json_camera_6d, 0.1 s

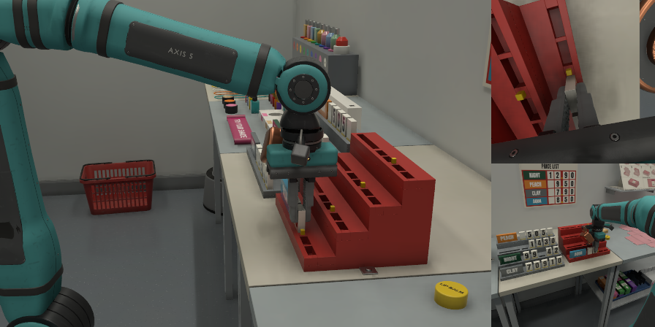R 94 86 950, 1 95 31, -99 4 -10, 11. Camera 432, -1 -95 -31
{"arm": {"position": [0.094, 0.086, 0.950], "rotation": [0.105, 0.308, -0.946, -0.994, 0.041, -0.097], "gripper": 0.011}}

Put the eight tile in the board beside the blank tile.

{"arm": {"position": [0.093, 0.087, 0.950], "rotation": [0.105, 0.307, -0.946, -0.994, 0.041, -0.097], "gripper": 0.026}}
